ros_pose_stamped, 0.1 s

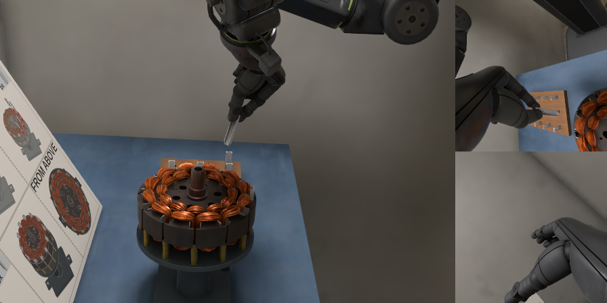R 586 -84 390, 58 81 12, 81 -58 5, 81, tips 13 -10 103, 18 89 104, 3 90 105, -11 90 102, -24 88 86. L 381 123 225, 41 -10 -91, 68 70 22, 0, tips 12 -32 104, 14 -43 105, 5 -37 56, -8 -35 50, -18 -34 45. Base. Camera 364 899 572, 3 -89 -46, -100 -7 6
right_pose: {position: {x: 0.5864, y: -0.0842, z: 0.3895}, orientation: {x: -0.581, y: -0.319, z: -0.674, w: 0.326}}
right_gripper: {position: 0.0806}
right_thumb: {thumb_x: 0.0125, thumb_y: -0.0104, thumb_z: 0.1033}
right_index: {index_x: 0.0178, index_y: 0.0890, index_z: 0.1043}
right_middle: {middle_x: 0.0033, middle_y: 0.0896, middle_z: 0.1053}
right_ring: {ring_x: -0.0106, ring_y: 0.0899, ring_z: 0.1022}
right_little: {little_x: -0.0236, little_y: 0.0879, little_z: 0.0858}
left_pose: {position: {x: 0.3812, y: 0.1235, z: 0.2252}, orientation: {x: 0.385, y: 0.898, z: 0.034, w: 0.211}}
left_gripper: {position: 0.0000}
left_thumb: {thumb_x: 0.0125, thumb_y: -0.0317, thumb_z: 0.1042}
left_index: {index_x: 0.0144, index_y: -0.0428, index_z: 0.1055}
left_middle: {middle_x: 0.0054, middle_y: -0.0367, middle_z: 0.0559}
left_ring: {ring_x: -0.0084, ring_y: -0.0347, ring_z: 0.0499}
left_little: {little_x: -0.0181, little_y: -0.0340, little_z: 0.0451}
base: {forward: 0.0000, left: 0.0000, turn_left: 0.000}

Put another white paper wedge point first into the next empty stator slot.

right_pose: {position: {x: 0.5865, y: -0.0832, z: 0.3897}, orientation: {x: -0.582, y: -0.319, z: -0.673, w: 0.325}}
left_pose: {position: {x: 0.3694, y: 0.1689, z: 0.2253}, orientation: {x: 0.423, y: 0.886, z: -0.108, w: 0.157}}
left_thumb: {thumb_x: 0.0135, thumb_y: -0.0378, thumb_z: 0.1024}
left_index: {index_x: 0.0151, index_y: -0.0372, index_z: 0.1037}
left_middle: {middle_x: 0.0054, middle_y: -0.0367, middle_z: 0.0566}
left_ring: {ring_x: -0.0090, ring_y: -0.0352, ring_z: 0.0494}
left_little: {little_x: -0.0180, little_y: -0.0345, little_z: 0.0446}
base: {forward: -0.0002, left: -0.0001, turn_left: 0.000}
